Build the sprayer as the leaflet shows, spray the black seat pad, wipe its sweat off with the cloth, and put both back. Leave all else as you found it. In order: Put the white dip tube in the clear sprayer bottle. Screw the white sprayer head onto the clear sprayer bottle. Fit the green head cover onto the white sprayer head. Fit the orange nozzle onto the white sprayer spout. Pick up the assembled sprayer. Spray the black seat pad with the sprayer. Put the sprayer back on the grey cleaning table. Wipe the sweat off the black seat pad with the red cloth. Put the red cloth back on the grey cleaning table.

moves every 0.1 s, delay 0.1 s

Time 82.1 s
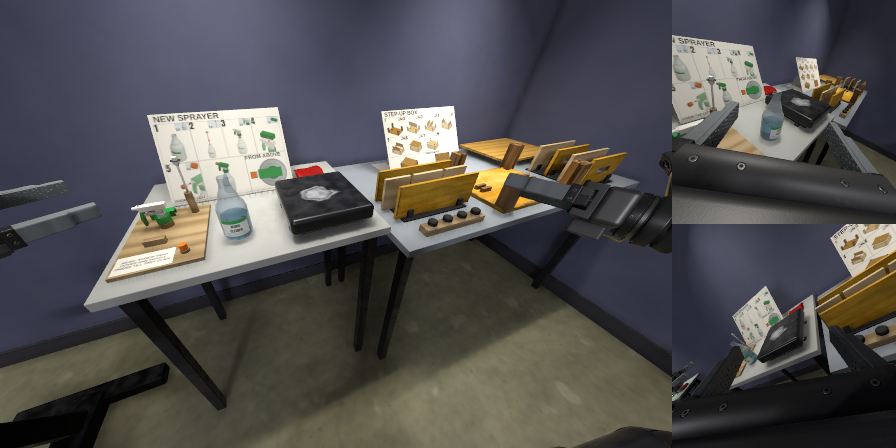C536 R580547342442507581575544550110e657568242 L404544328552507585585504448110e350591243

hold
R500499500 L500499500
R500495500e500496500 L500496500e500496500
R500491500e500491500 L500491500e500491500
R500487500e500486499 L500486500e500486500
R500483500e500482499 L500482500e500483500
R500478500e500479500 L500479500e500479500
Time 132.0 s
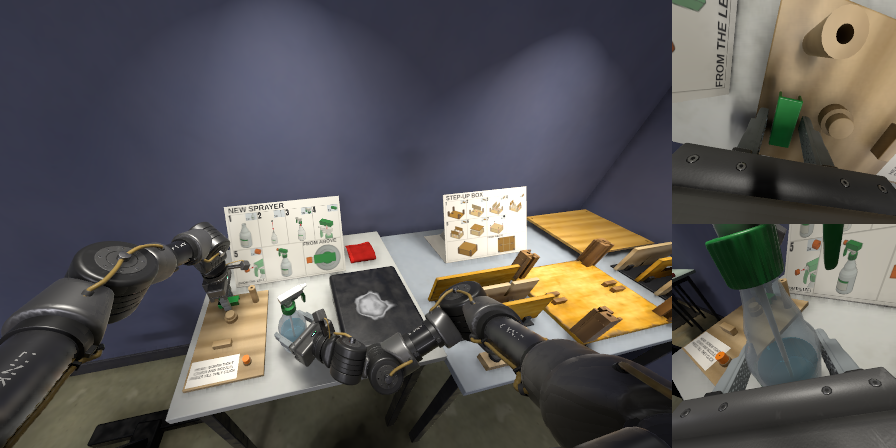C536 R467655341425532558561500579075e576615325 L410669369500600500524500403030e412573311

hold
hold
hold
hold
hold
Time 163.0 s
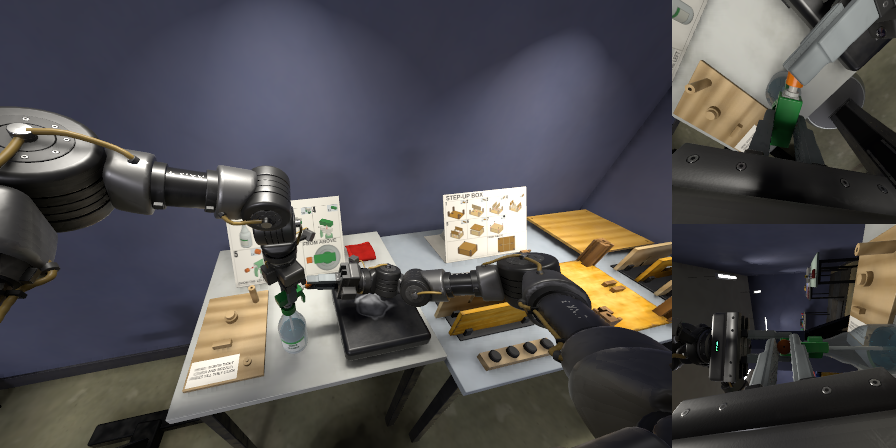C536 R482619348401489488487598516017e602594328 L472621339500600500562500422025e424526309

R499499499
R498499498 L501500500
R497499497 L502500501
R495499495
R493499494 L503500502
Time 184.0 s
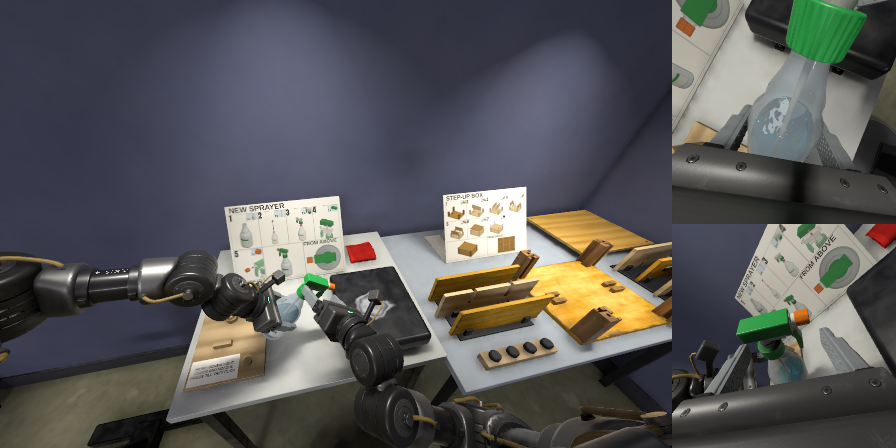C536 R492622343443526578568568527087e588642290 L468646344542583537543517411075e383568299

R519499511498485497500 L502501499504495493500
R522502516496488493496 L501500498505494491500
R528507522494492488500 L503500497506492488500
R534509530492497483495 L503501497507490486500
R537511534491503480500 L504501498508490485500
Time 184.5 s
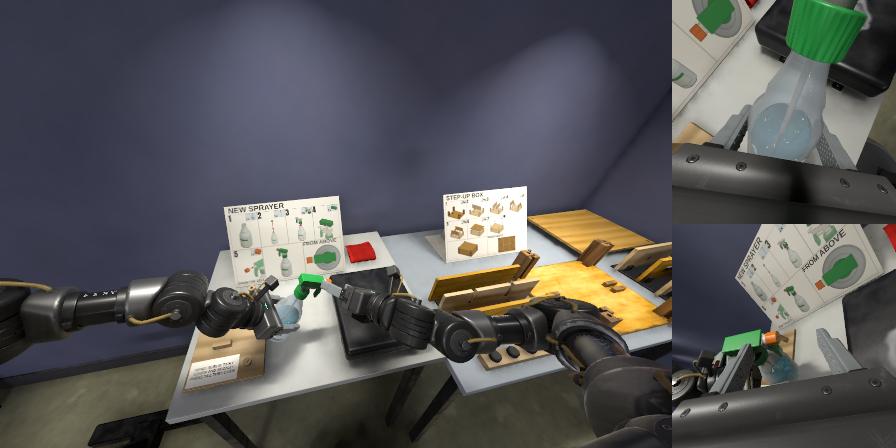C536 R504623351433537564570561537075e619595317 L470647343550572548555516418075e376580291

R541512539491508476496 L504502498508490485500
R541512540491510474500 L503501498507490485500e492537475
R543510541491511474495e469438530 L502501497507490485500
R544509541491512474500e465449526 L503501497508490485500
R543508539492511474500 L503502497508490485500
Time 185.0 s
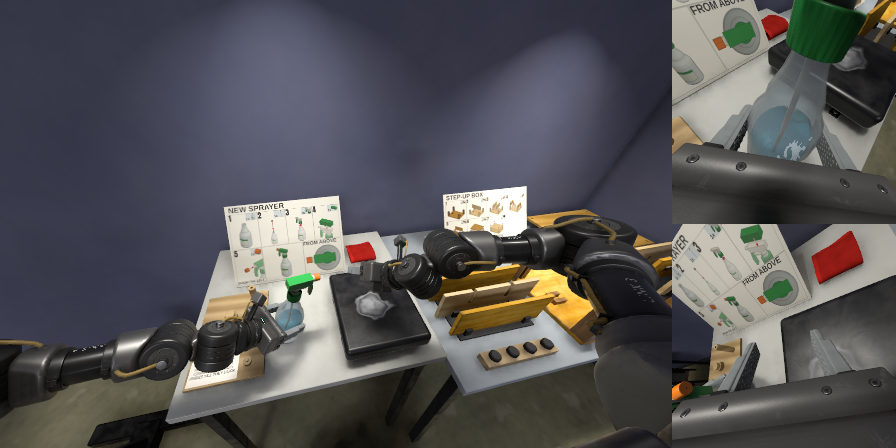C536 R524629370464569563593532519066e610563331 L472648342556550566573509432075e372600277

R537506533493510477500 L503504498507491487500
R530504526494508482500 L502507498506493489500
R521502519495506487500 L502510498504495492500
R513501511497504492500 L501510499503497495500
L501509499
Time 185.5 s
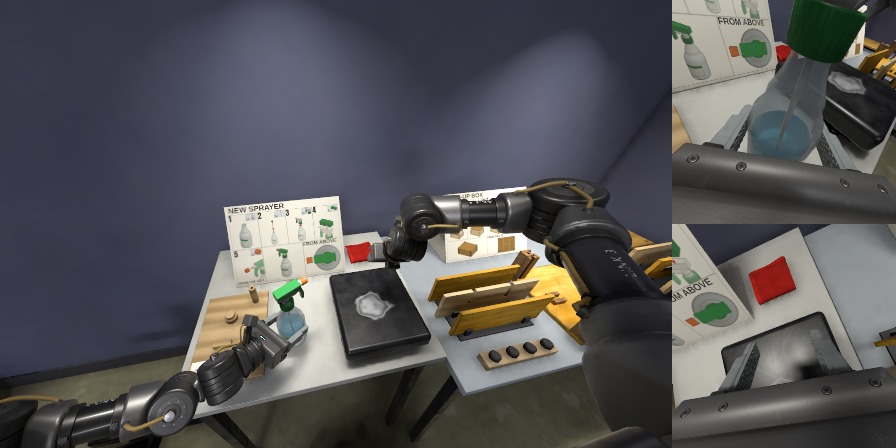C536 R539632384496582557600502504066e599556337 L472652342554532578582500443075e376615268

R502500501500501498500 L500507499
L500505499
hold
hold
L500499500
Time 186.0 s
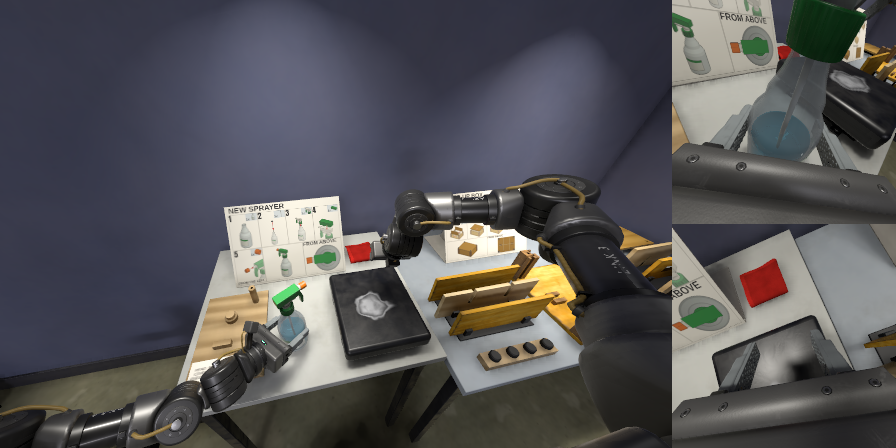C536 R540632384499582557600500503066e598556338 L472655342554531578582500443075e377617267

hold
hold
hold
L500500500501500500535
hold
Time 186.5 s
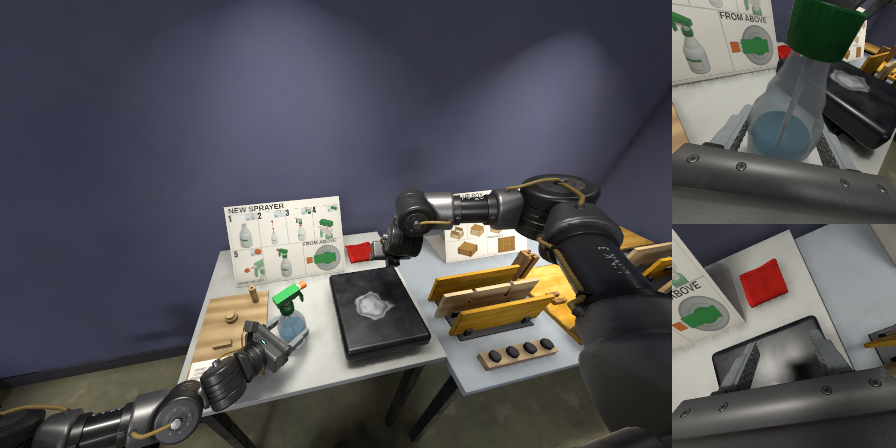C536 R540632384499582557600500503066e598556337 L472655342554531578582500443075e377616267

L500500500500500500500
hold
hold
hold
L499499498
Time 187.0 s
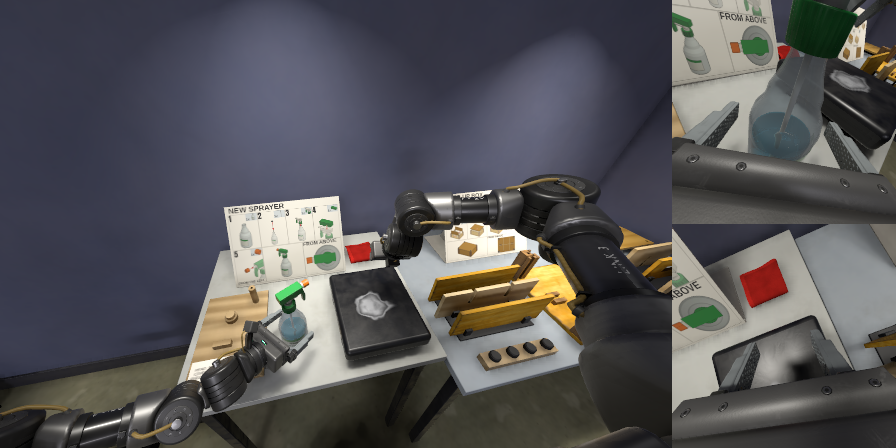C536 R540632384499582557600500503066e598556337 L472655342554531578582500443110e377616267

L496498493
L492497488500500500495
L486493481499499500500
L479487476498499501482
L472481478494497503500
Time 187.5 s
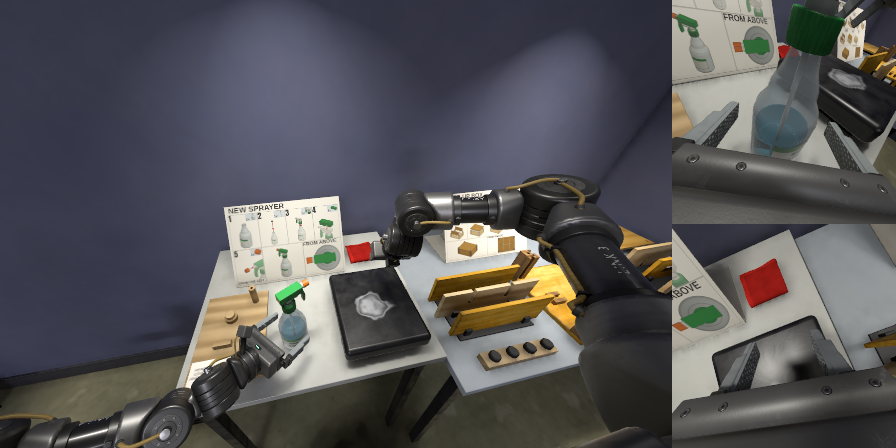C536 R540632384499582557600500503066e598556337 L468653336554532578583499444102e370614261

L468476485490495505485
L466473498486493506500
L466472509483492508487e478429528
L467471515482491509500
L468473516482491509500
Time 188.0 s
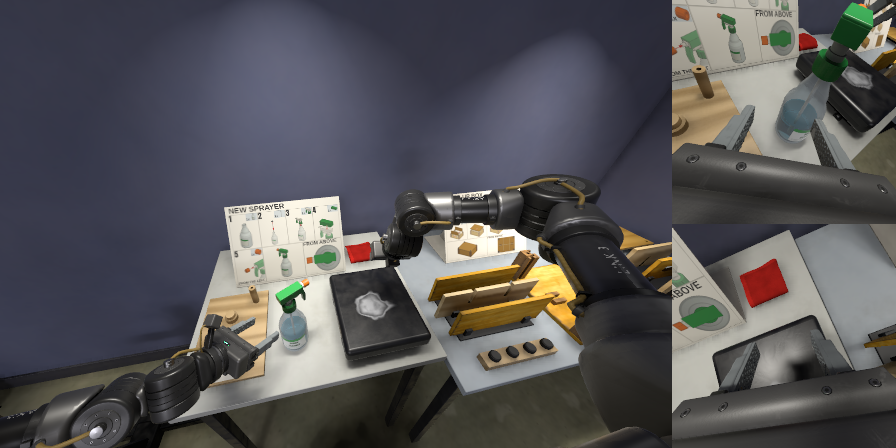C536 R540632385499582557600500503066e598556338 L453642332543550575587497452066e360595264

L468474516482491509500
L467473515482491510500
L469475514484490509500
L476481510487492507500
L484487507491495505500
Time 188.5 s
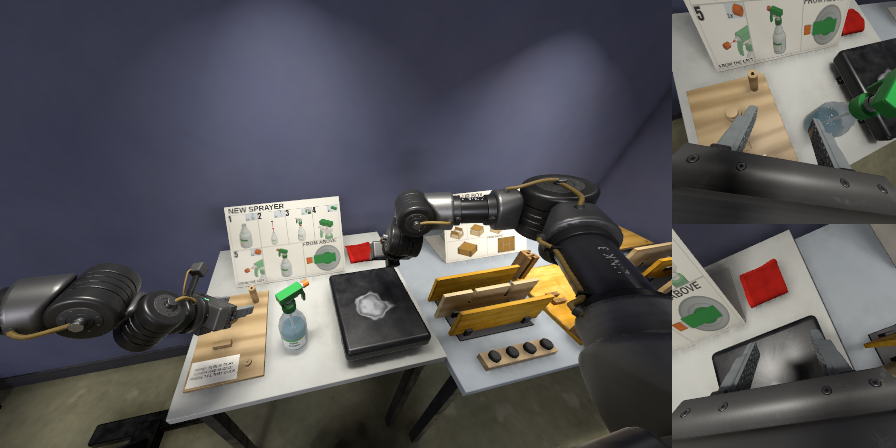C536 R540632384499582557600500503066e598556338 L436627340522577560595498468066e364552282

hold
hold
hold
hold
B501500501
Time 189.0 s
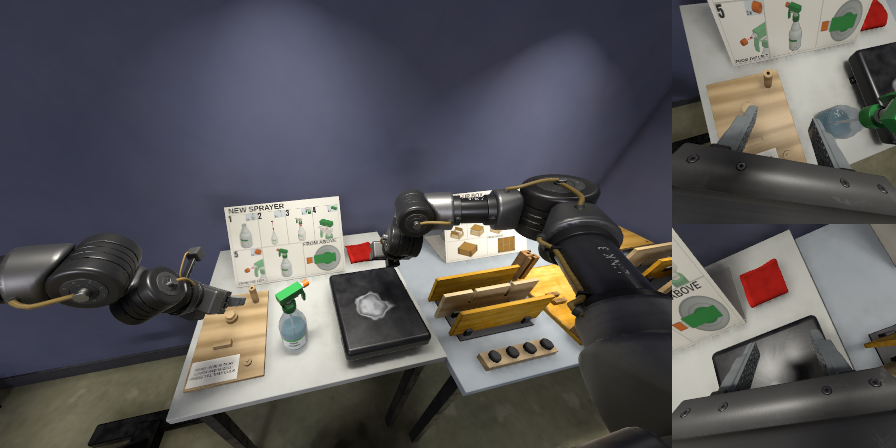C536 R540632384499582557600500503066e598556337 L434625341518581556596500470066e366549283

B505500509
L499500500 B512500521
R498500501 B515500527
R496501502500500500500 B511500519
R499501501 L499501501
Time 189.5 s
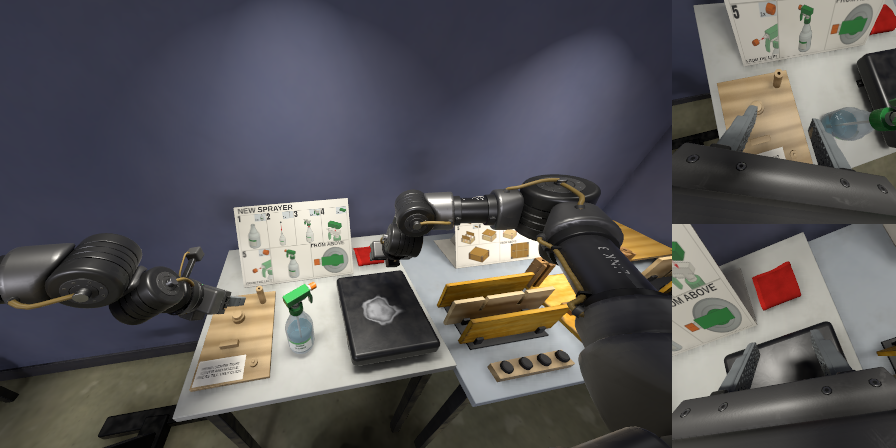C536 R540632384499582557600500503066e597556338 L433625341517581556596500471066e365549282

R503498497
hold
hold
hold
hold
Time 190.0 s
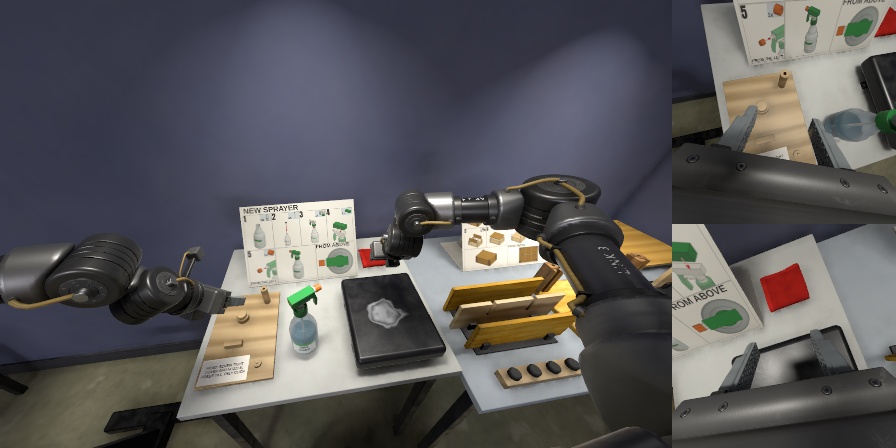C536 R539632385498582558600500503066e597556338 L433624342517581557596500470066e365549284

hold
hold
hold
hold
R500502507
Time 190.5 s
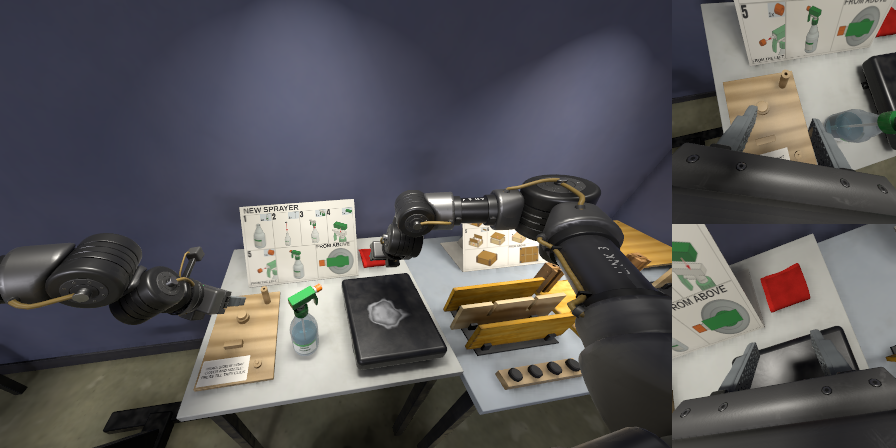C536 R540632385498582558600500503066e598556338 L433625342517581556596500470066e365549283

R500505514500501500500
R502509525501502500500
R502512534501502500500
R503515544501503500500
R503519550501503500500
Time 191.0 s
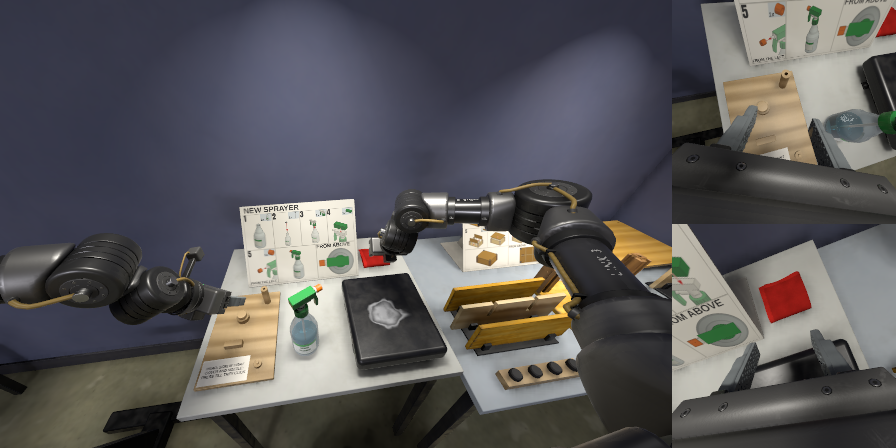C536 R540636396500582558600500500066e595560339 L433625342518581556596500470066e365549283

R503523552501503500500
R503526548501502500500
R503528542
R503528536
R502523527
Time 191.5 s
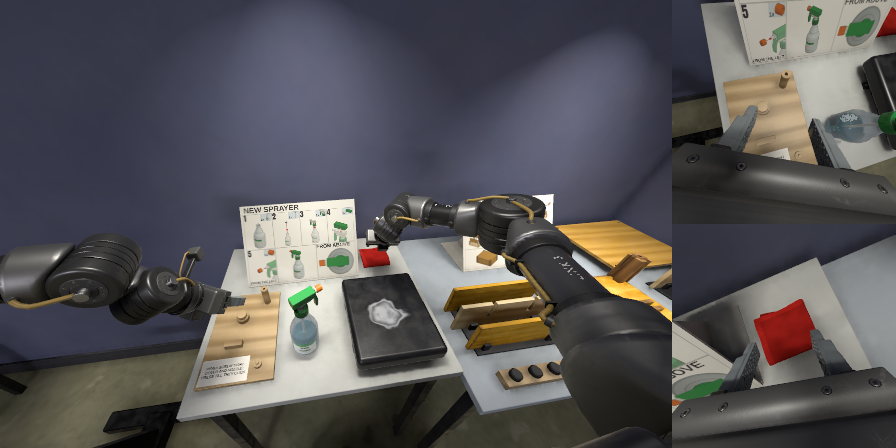C536 R542649421503581558600500496066e582570342 L433625341518581556596500470066e366549283

R501517518
R500509509
hold
R500499500501501500500
hold
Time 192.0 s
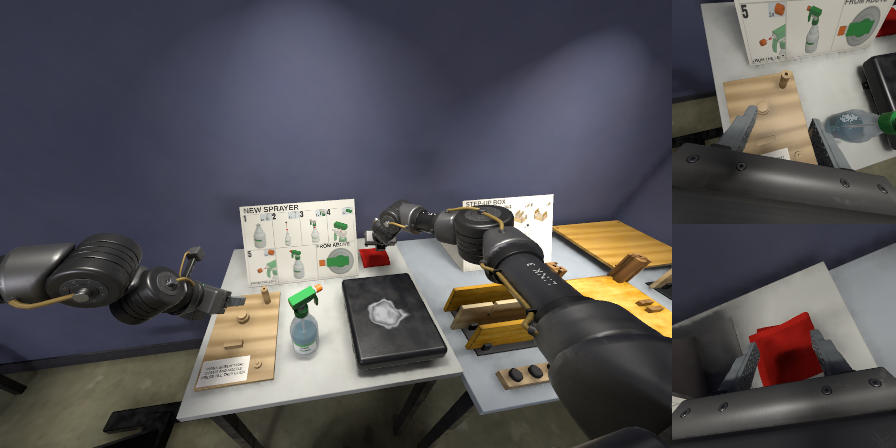C536 R543656427503581559600500496066e577574342 L433625341518581556596500470066e366549283

hold
hold
hold
hold
R500500500
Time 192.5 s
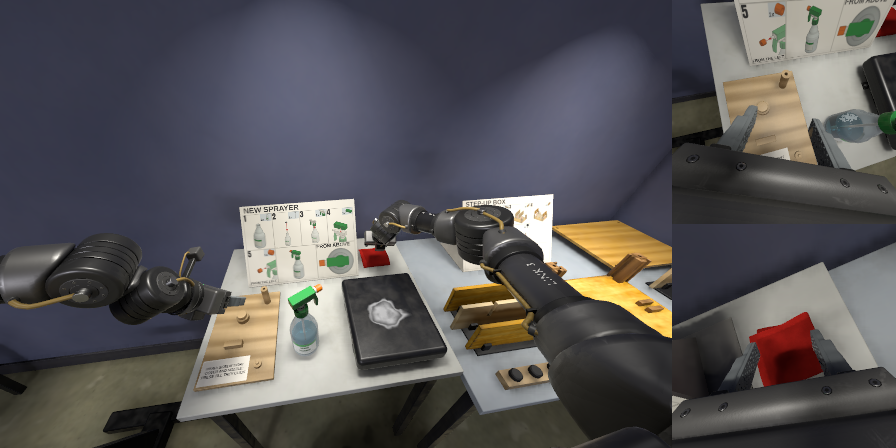C536 R543656427503581559600500495066e577574342 L433625341518581556596500470066e366549283

hold
R500501500
hold
hold
hold
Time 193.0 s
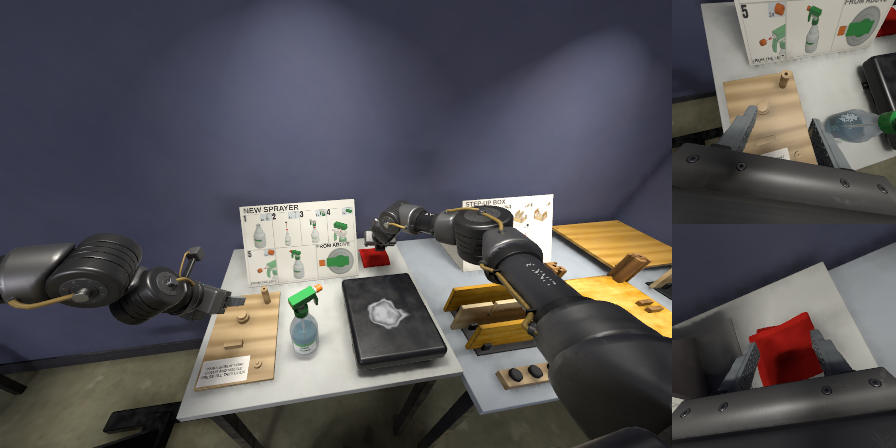C536 R543656427503581559600500495066e577574342 L433625341518581556596500470066e365549283

R500503500
R500509500
R500517500
R500521500
R500521500
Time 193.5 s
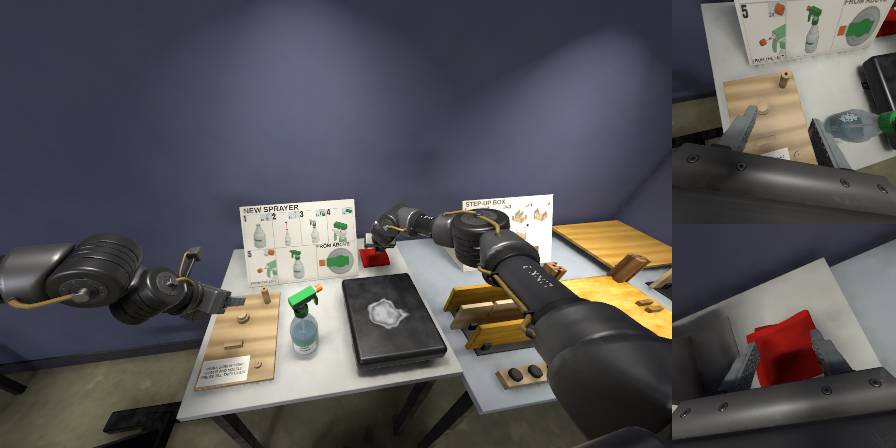C536 R543659427503581559600500495066e575577342 L433625341518581556596500470066e365549283

R500519500
R500514499
R500511499
R500506500
R500504500
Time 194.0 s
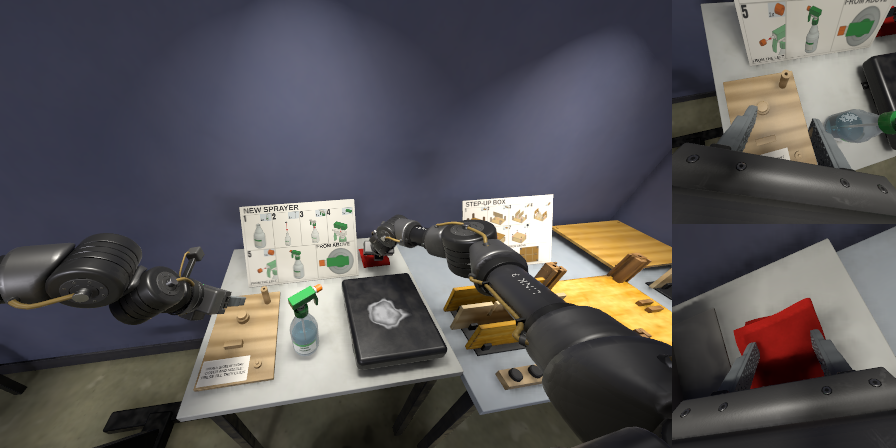C536 R543669427503581559600500495066e572583341 L433625341518581556596500470066e365549283

hold
hold
hold
R500502500
hold
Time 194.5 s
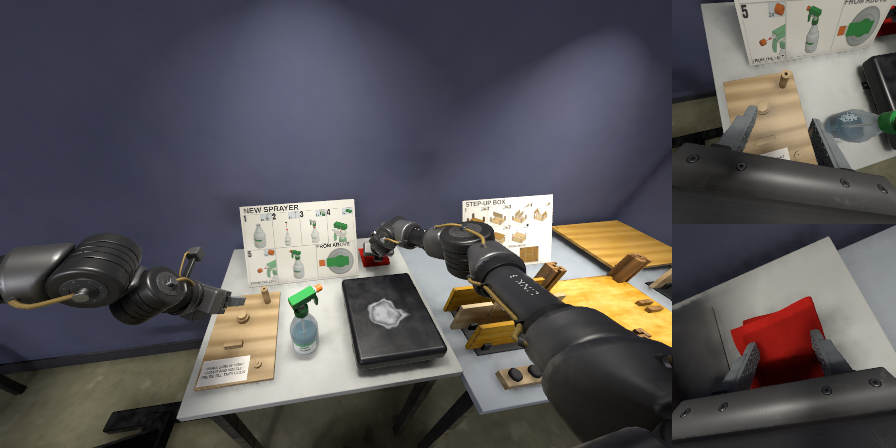C536 R543669427503580559600500495066e572584341 L433625342518581556596500470066e365549283

R500502500500500500490
R500502501500500500490
R500503501500500500490
R501502500499500500492
R501502500
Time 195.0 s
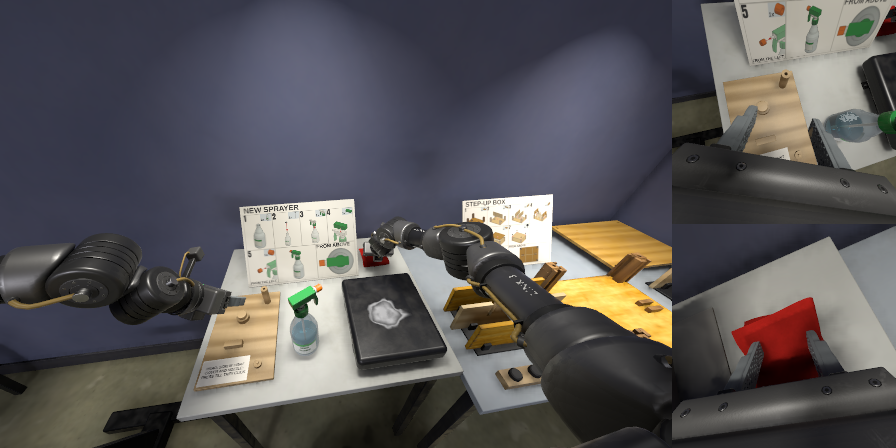C536 R542669428503580560600500495050e571584341 L433625342518581556596500470066e366549283

hold
R500503500500500500490
R500503500500500500490
R501503500500500500493
hold
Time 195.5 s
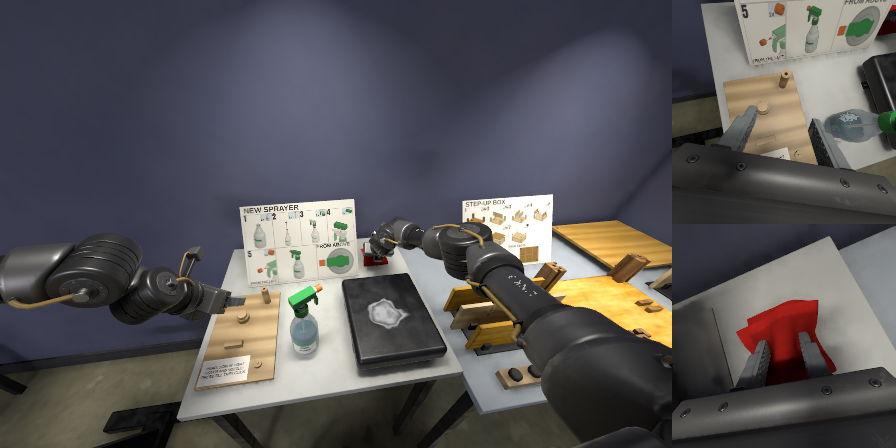C536 R543670428503580559600500495039e571584341 L433625342518581556596500470066e366549283

hold
R500503501
R500503501499500500490
R500503500499500500490
R500503500499500500492
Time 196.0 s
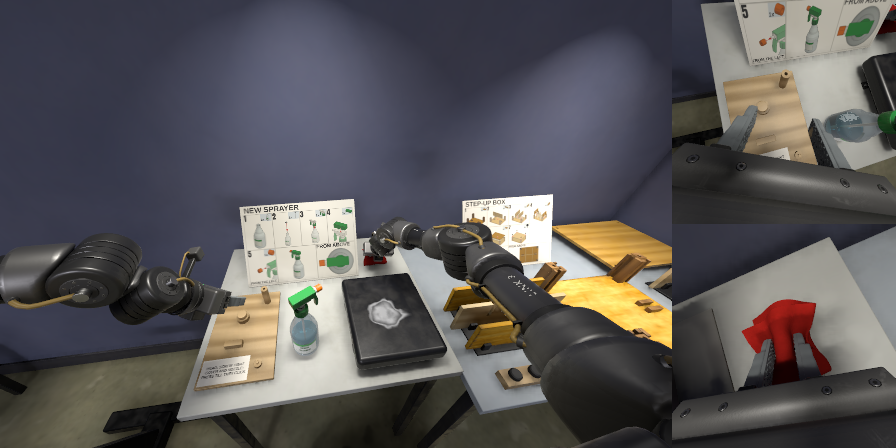C536 R543670428503580559600500495023e571584341 L433625342518581556596500470066e366549283

hold
R500504500
hold
R501504499500500500490
R501504500500500500490
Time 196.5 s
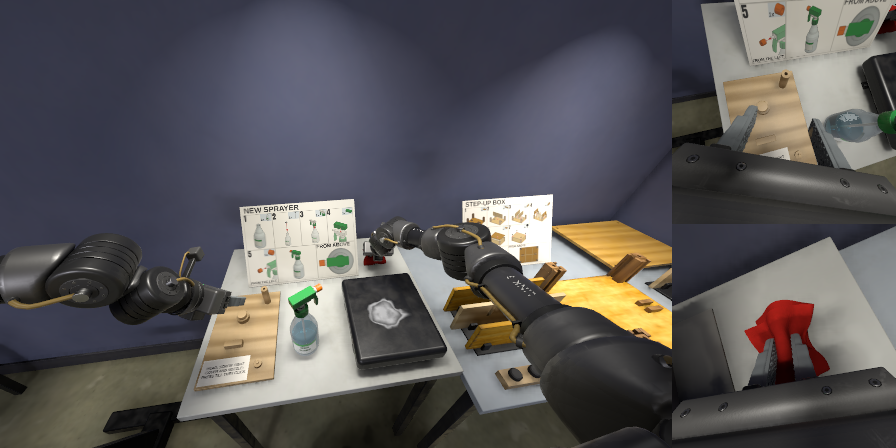C536 R542669429503580559600500495017e571584341 L433625342518581556596500470066e366549283

R501505500499500500492
R501504500499500500492
R501504500499500500492
hold
hold
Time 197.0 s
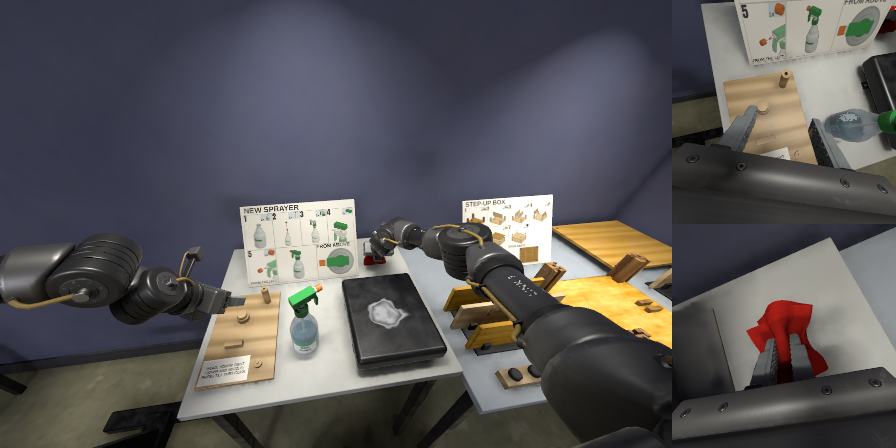C536 R543669429502580560600500496017e571584341 L433625342518581556596500470066e366549283

hold
hold
R500498500
R500491500
R501479499
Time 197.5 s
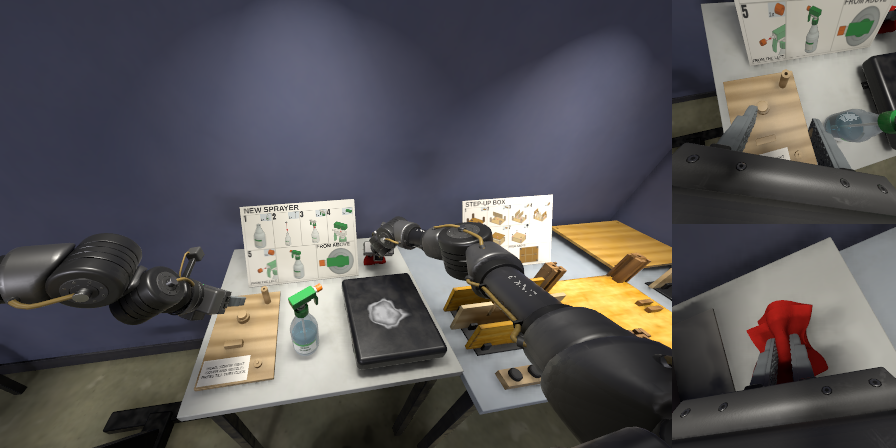C536 R542668428502580559600500496016e572583341 L433625342518581556596500470066e366549283

R501467498
R502458493
R504455486
R507458478
R510464471499501500500
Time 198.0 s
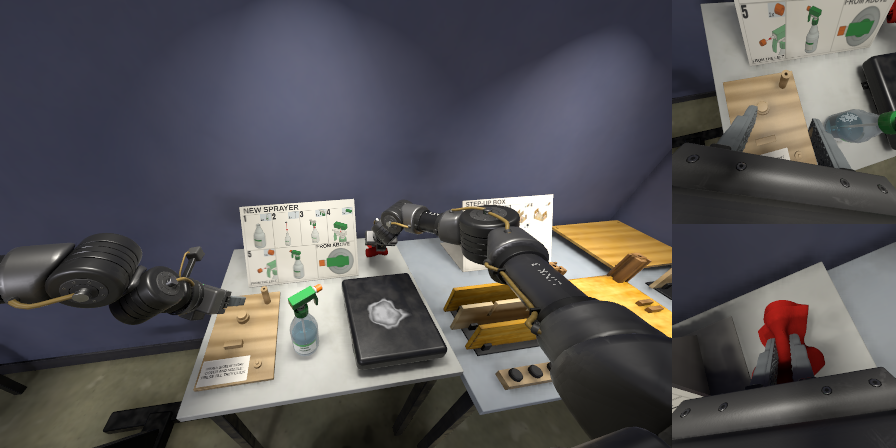C536 R543652425502580559600500496016e581572342 L433625342518581556596500470066e366549283

R512474463498502500500
R513482457497502500500
R514492453496503500500e529489492
R516499450495504500500e524492491
R516502449495504500500
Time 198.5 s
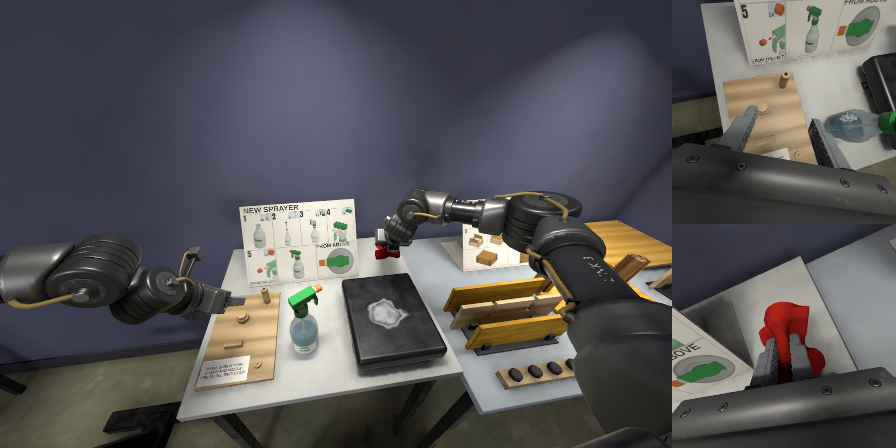C536 R550640403504583556600500493016e600563336 L433625342518581556596500470066e365549283

R516504448495504500500
R516507448495504500500
R516510450496503500500e514492492
R514511455e511489494
R512510462e508489497
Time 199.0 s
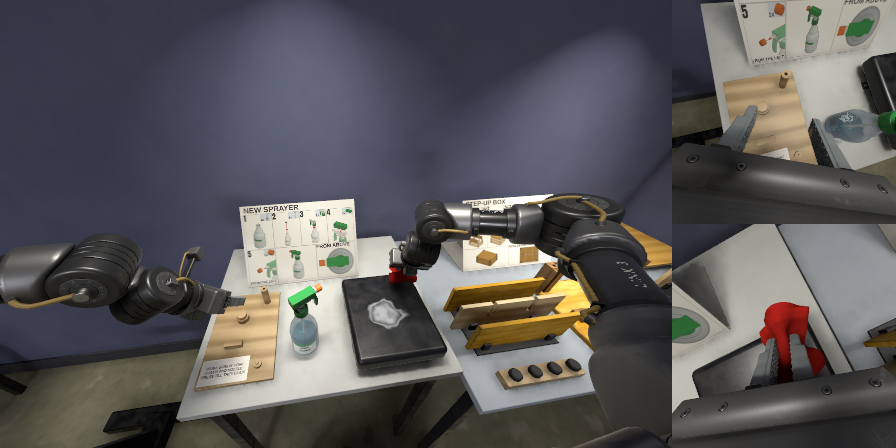C536 R558642377506586551599500488016e610560332 L433625341518581556596500470066e365548283

R508509472e504495498
R506506482499501500500e503499498
R503503491
hold
R500500500
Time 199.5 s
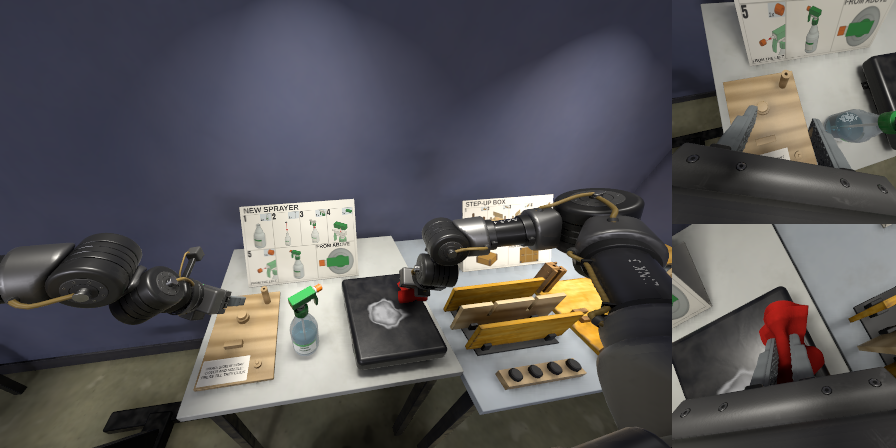C536 R561645366506587550599500488016e612559331 L433625341518581556596500470066e365549283

R500500500500502500500
hold
hold
R500502500
R500504500
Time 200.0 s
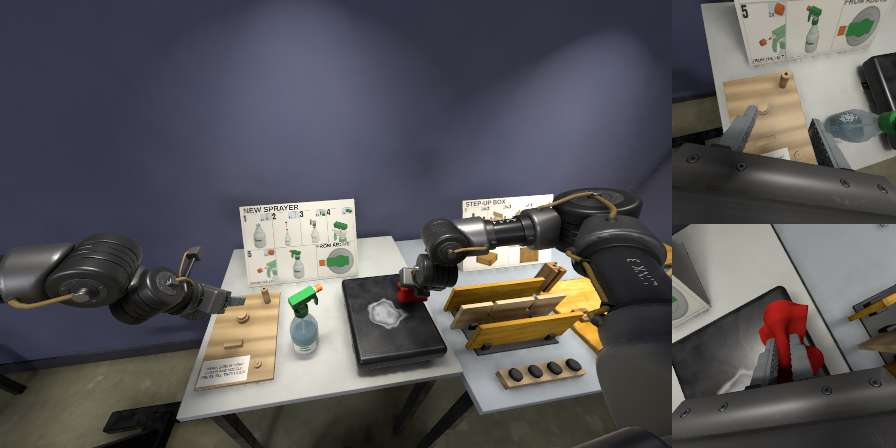C536 R561645366507587550599500487016e611559331 L433625341518581556596500470066e365548283

R500508500
R501511500
R501513500
R500512500
R500510500
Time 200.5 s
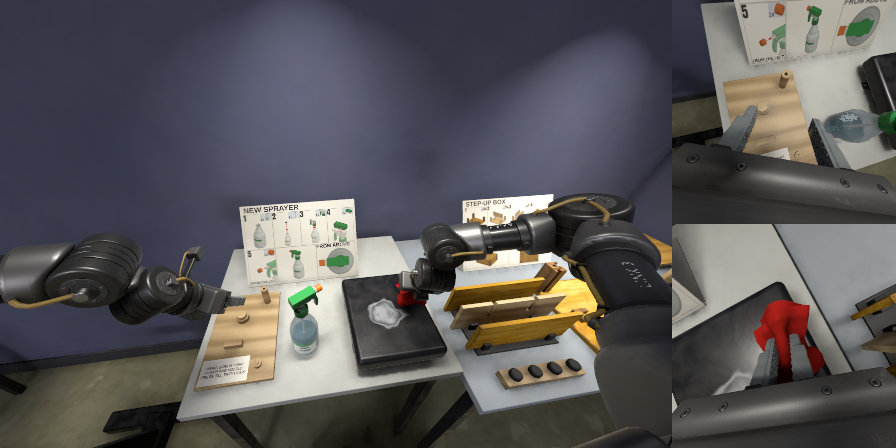C536 R561650366507587550599500487016e611562331 L433625341518581556596500470066e365548283

R500507500
hold
hold
hold
R497504499
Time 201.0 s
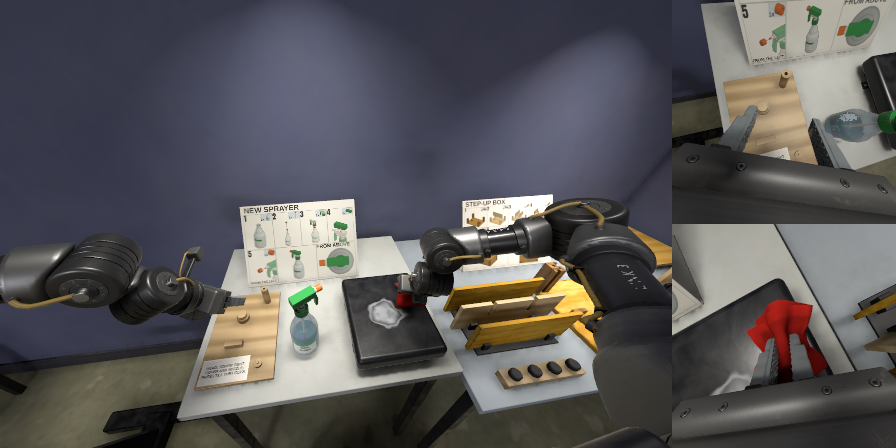C536 R561652367507586550599500487016e611564331 L433625342518581556596500470066e366549283

R491503498
R479503497
R468503496e464498519
R458503494e448490523
R454503493e441488522
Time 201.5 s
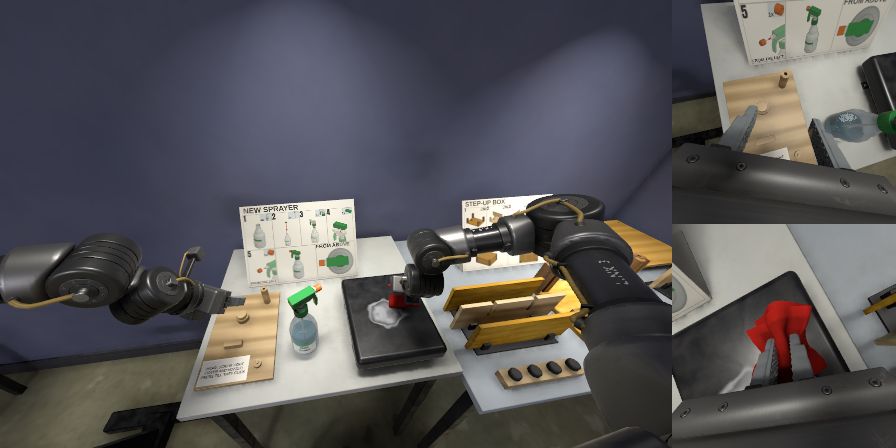C536 R551652365507586550599500487016e597562338 L433625342517581556596500470066e365549283

R452503493e436487519
R453503493e438491513
R454502492e438488508
R456502490e443489503
R467503483e451493501
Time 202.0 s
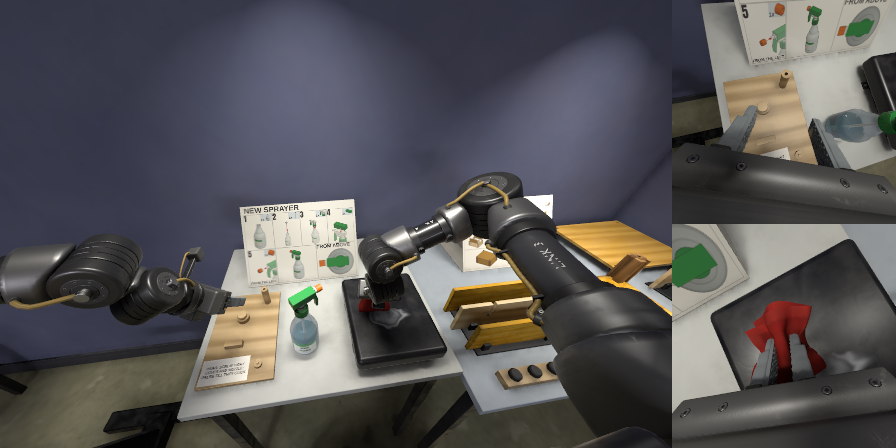C536 R527652362507586550599500487016e566556344 L433625342518581556596500470066e365549283

R481503477e462490498
R501503477e481490498
R520503481
R536503490
R545503500
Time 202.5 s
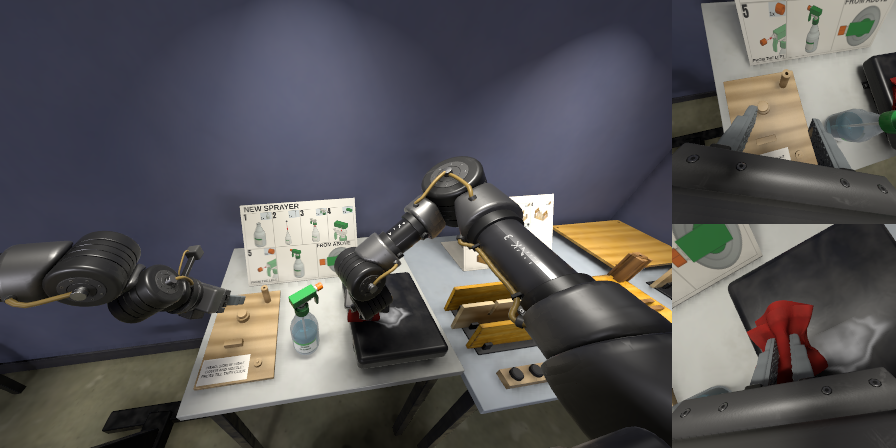C536 R526651352506586550599501487016e561551344 L434624342518581556596500470066e366548283

R549503505
R550503506
R550503506
R549503506
R545503500e564515480
